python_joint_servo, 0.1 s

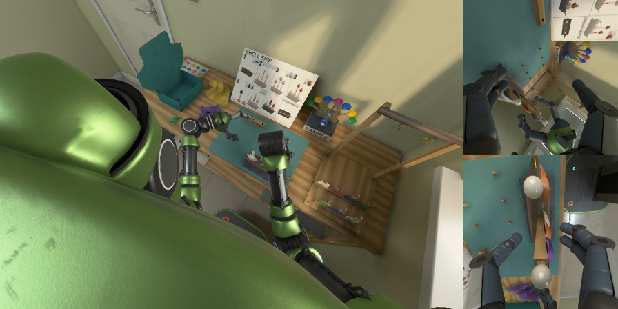R joints -46 10 114 -27 -93 -144, 438 74 935, 0 0 -100, -100 -1 0, 60, tips 0 -39 146, 12 38 147, -12 39 147. L joints 35 -12 116 89 -71 117, 493 245 961, 56 -60 -57, 59 -20 78, 104, tips 0 61 146, 12 -60 146, -12 -60 146. Torso joints 621. Base. Camera 84 36 1605, 37 24 -90, 55 -84 0
right.servo_j([-0.795, 0.179, 1.982, -0.468, -1.620, -2.511])
right.gripper.move(0.060)
right.move_thumb(0.000, -0.039, 0.146)
right.move_index(0.012, 0.038, 0.147)
right.move_middle(-0.012, 0.039, 0.147)
left.servo_j([0.612, -0.214, 2.027, 1.557, -1.233, 2.049])
left.gripper.move(0.104)
left.move_thumb(0.000, 0.061, 0.146)
left.move_index(0.012, -0.060, 0.146)
left.move_middle(-0.012, -0.060, 0.146)
torso.move(0.621)
base.move(0.000, 0.000, 0.000)

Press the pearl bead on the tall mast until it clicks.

right.servo_j([-0.798, 0.151, 1.956, -0.469, -1.573, -2.485])
right.move_thumb(0.000, -0.038, 0.145)
right.move_middle(-0.012, 0.038, 0.147)
left.gripper.move(0.105)
left.move_thumb(0.000, 0.062, 0.146)
left.move_index(0.012, -0.060, 0.147)
left.move_middle(-0.012, -0.061, 0.147)
